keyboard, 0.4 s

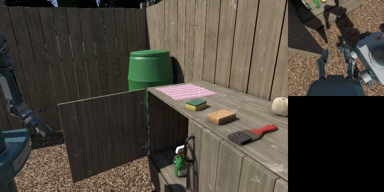R -559 469 904, 72 68 -11, -16 1 -99, 40. Base. Camera 1205, -1 30 96, 100 4 0

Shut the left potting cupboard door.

> a19 r5 w95 e8
